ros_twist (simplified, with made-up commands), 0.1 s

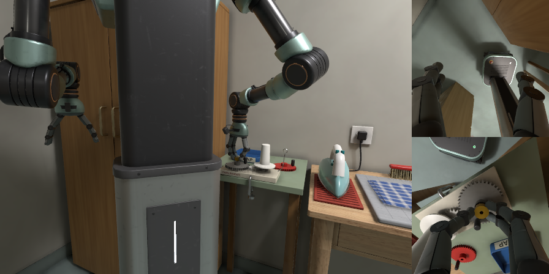R 262 -363 70, 0 0 -100, 95 31 0, 17, tips 0 -17 145, 12 17 146, -12 17 147. L 349 258 159, 0 0 -100, 0 -100 0, 126, tips 0 75 145, 12 -74 147, -12 -74 147. Base. Camera -566 83 315, 93 -34 -17, -34 -94 2

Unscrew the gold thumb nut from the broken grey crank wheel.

right_twist: {linear: {x: -0.001, y: -0.005, z: 0.000}, angular: {x: 0.01, y: 0.00, z: 2.00}}
right_gripper: {position: 0.002}
right_thumb: {thumb_x: 0.000, thumb_y: 0.000, thumb_z: 0.000}
right_index: {index_x: 0.000, index_y: 0.000, index_z: 0.000}
right_middle: {middle_x: 0.000, middle_y: 0.000, middle_z: 0.000}
left_twist: {linear: {x: 0.000, y: 0.000, z: 0.000}, angular: {x: 0.00, y: 0.00, z: 0.00}}
left_gripper: {position: 0.126}
left_thumb: {thumb_x: 0.000, thumb_y: 0.000, thumb_z: 0.000}
left_index: {index_x: 0.000, index_y: 0.000, index_z: 0.000}
left_middle: {middle_x: 0.000, middle_y: 0.000, middle_z: 0.000}
cmd_vel: {linear: {x: 0.000, y: 0.000}, angular: {z: 0.00}}
